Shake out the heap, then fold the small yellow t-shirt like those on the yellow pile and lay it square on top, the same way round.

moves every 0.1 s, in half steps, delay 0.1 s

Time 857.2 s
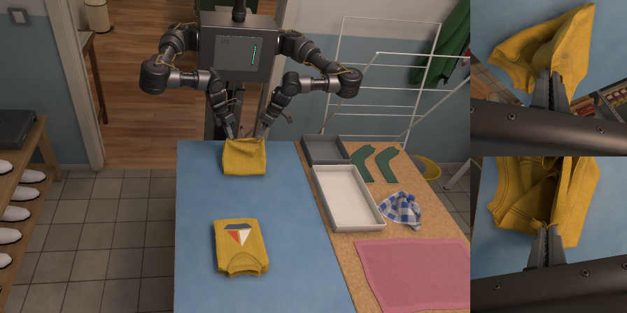C544 R522739530538591482553462424003e444659514 L554739534466591474464462414003e637662543

R497534528493484503500 L497536528493516495500e489526496
R497536525493486503500 L497536525493514495500
R497536525493486503500 L497536525493514495500
R496536524493486503500 L496536524493514495500
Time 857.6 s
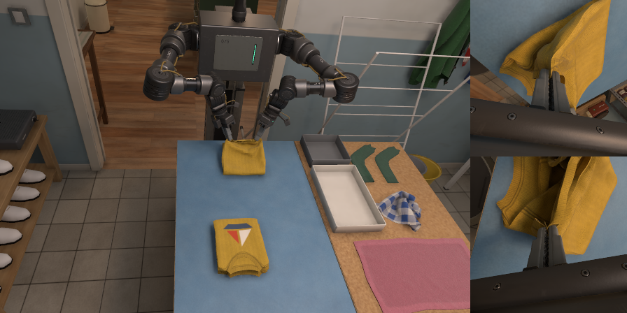C544 R522746536538591481561460431003e447666514 L554746539467591473455460420003e635668542

R498536523493488503500 L498536523493514495500
R498538520493488503500 L498538520495512494500
R498532517493490503500 L498532517495510494500
R499524511495492504500 L499524511495508497500
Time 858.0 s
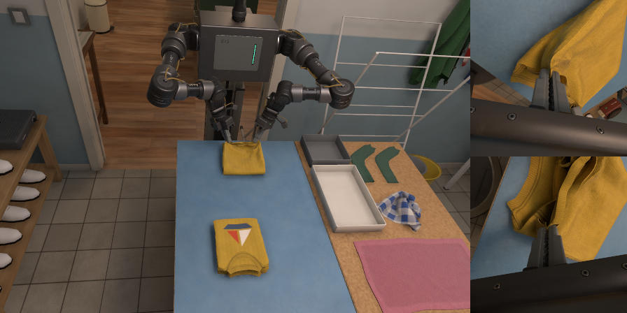C544 R521753540537591480568459439003e451673514 L553753543468591473446459426003e633675542

R498512507
hold
R500500500
hold
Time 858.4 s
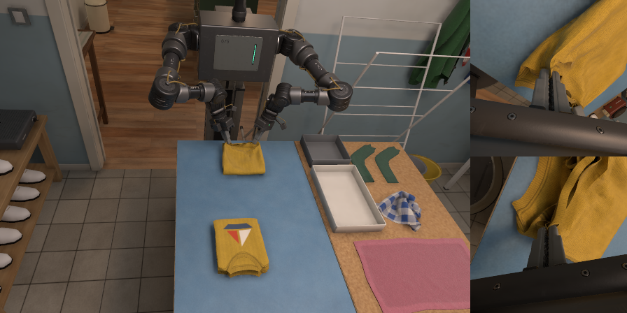C544 R521756541537591480570459441003e452676514 L553756544468590472444458428003e632679542

hold
hold
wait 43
R498502504 L499502506502500499500
R498504510502498499500 L500504510503500500500
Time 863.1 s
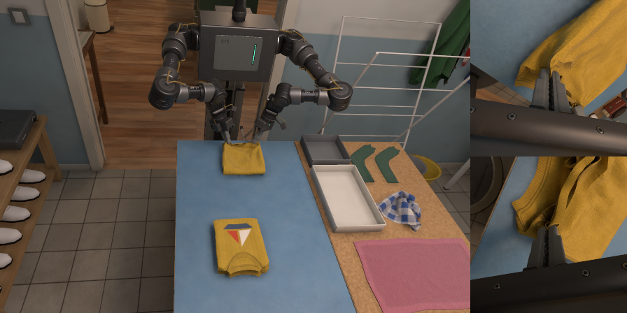C544 R521756541537591480570459441003e452676514 L553756544468590472444458428003e632679542

R496506514504498499500 L500508516506502501500
R495510517507498499500 L501510517506502501500
R495514517 L501514517506502501500
R496516514504498499500 L503514516504500502500
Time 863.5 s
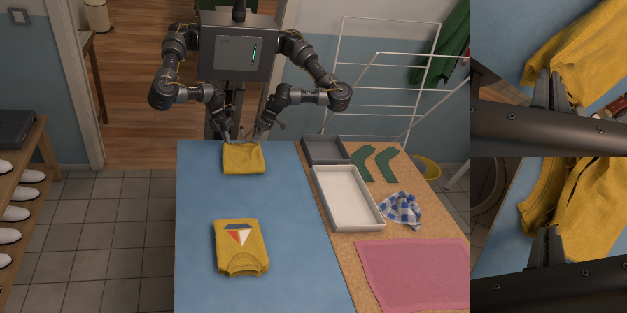C544 R521757543537591482570460441003e451678515 L553757546468591475444460428003e632680542

R496514508 L503514510504500502500
R497510505 L502510506
R498506504 L501506502
hold
